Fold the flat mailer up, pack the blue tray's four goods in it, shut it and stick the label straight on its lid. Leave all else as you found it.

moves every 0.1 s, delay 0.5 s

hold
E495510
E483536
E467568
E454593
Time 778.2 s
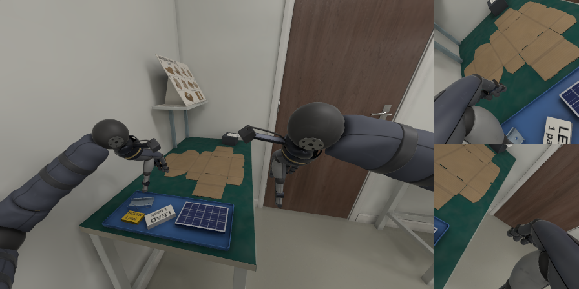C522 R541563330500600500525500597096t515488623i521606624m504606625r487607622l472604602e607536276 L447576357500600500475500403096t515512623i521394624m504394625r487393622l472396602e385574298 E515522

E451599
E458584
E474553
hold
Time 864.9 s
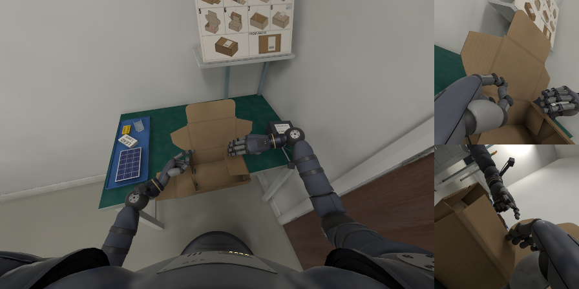C552 R525631339446580526417455467086t515496624i521597626m504598625r488598621l473595607e590621266 L477628321597519518514521403000t532422594i529390621m506460564r490462558l478463555e423627210 E500552

hold
hold
hold
L500499500
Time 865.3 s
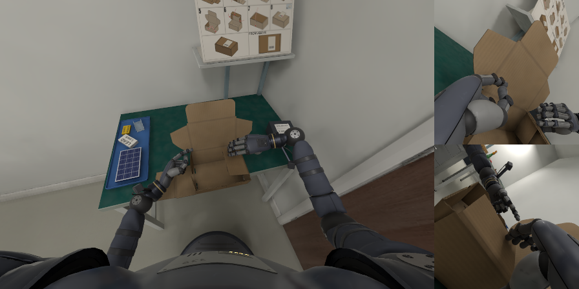C552 R525631339446580526417455467086t515496624i521597626m504598625r488598621l473595607e590621266 L476626322598502521521511403000t532422594i529390621m506460564r490462558l478463555e427628209 E500552

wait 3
L500500499t500502502
Ri501500500 Lt499515516i499501502m500502512r500500501
L500500500t494544530i497502502m499490540r500500502l501500501
Lt489571529i495504503m500459557r500500503l501499502
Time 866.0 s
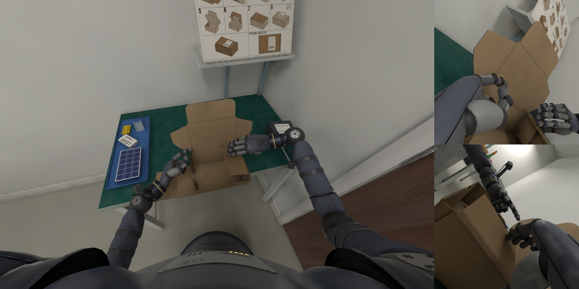C552 R525631339446580526417455467086t515496624i521597625m504598625r488598621l473595607e590621266 L477626322598502521521511403000t532422594i529390621m506460564r490462558l478463555e427627209 E500552

Lt487568516m500435547r500498506l501499503
Ri500499500 Lt487550501m501443522
Lt492527495m502469503
Lm501488499l501500501
Lr500500501
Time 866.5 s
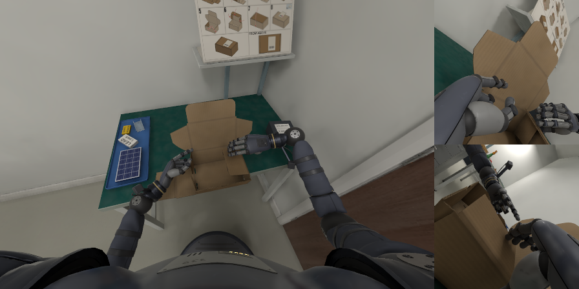C552 R525631339446580526417455467086t515496624i521597625m504598625r488598621l473595607e590621266 L477626322598502521521511403006t530447617i527391623m506460590r490462560l478463555e427627209 E500552

Ll500499501
hold
Ll500499501
hold
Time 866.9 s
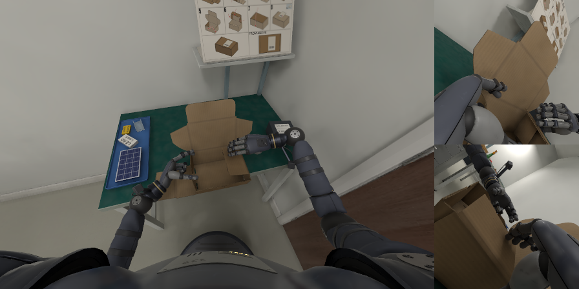C552 R525631339446580526417455467086t515496624i521597625m504598625r488598621l473595607e590621266 L477626322598502521521511403096t516508624i524394624m506397625r490460565l478462558e427627209 E500552

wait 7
Ri500500501
hold
hold
hold
Ri500499500
hold
hold
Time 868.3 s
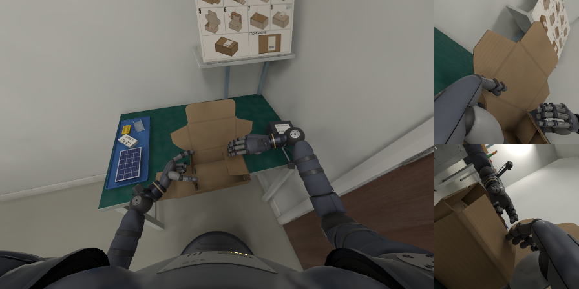C552 R525631339446580526417455467086t515496624i521598626m504598625r488598621l473595607e590621266 L477626322598502521521511403096t515512623i524394624m506393625r490460566l479461559e427627209 E500552

hold
Ri500499499
hold
hold
hold
hold
Ri500499501
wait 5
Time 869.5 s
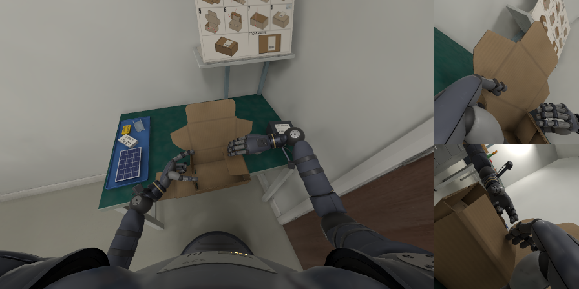C552 R525631339446580526417455467086t515496624i521597625m504598625r488598621l473596607e590621266 L477626322598502521521511403096t515512623i524394624m506393625r490460566l479461559e427627209 E500552

hold
hold
hold
hold
Ri501499500
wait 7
L500505500499500500500
L500511500
L500513500498500501500
L499512500498499502500
Ri500498501 L499508500
hold
Lt494501500m499501500
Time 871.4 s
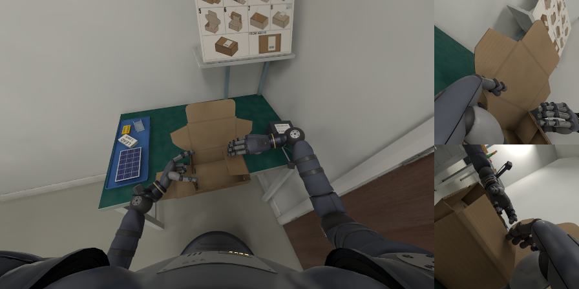C552 R525631339446580526417455467086t515496624i521597625m504598625r488598621l473596607e590621266 L477628322598503521521510403096t515512623i524394624m506393625r490460566l479461559e427627209 E500552

Lt493501499
Lt492501499
Ri501499500 Lt492501499m498501500
Lt491502499
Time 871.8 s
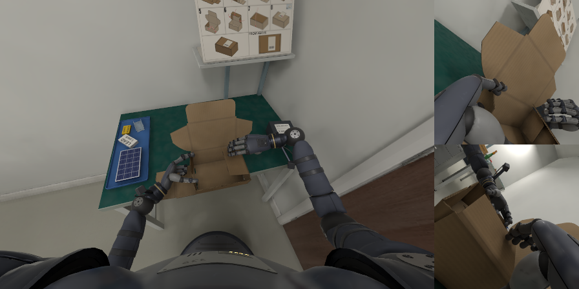C552 R525631339446580526417455467086t515496624i521597626m504598625r488598621l473596607e590621266 L476631322597504522522509403096t520511623i524394624m507393625r490460566l479461559e428628209 E500552

Lt491502498
Lt495487502i500510501m499508500
L500503499500500501500t497483501i500515501m499513500
Li500514500m499513500
L501503499501500501500t499491500i500511500m499513501
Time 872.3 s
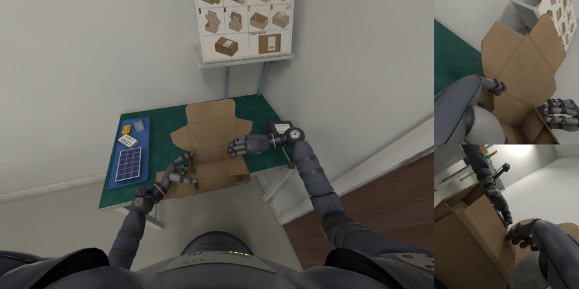C552 R525631339446580526417455467086t515496624i521597626m504598625r488598621l473596607e590621266 L476631322597504522522508403096t519511623i524394624m507394625r490460566l479461559e428628209 E500552

Ri500500499 Lt499492500i500512500m499513501
Ri500501500 L500502500500500501500t498488500i500513500m499512500
Ri500501500 L500502500t497488500i500512500m499512500
L500502500500500501500t498490500i500505500m499511500
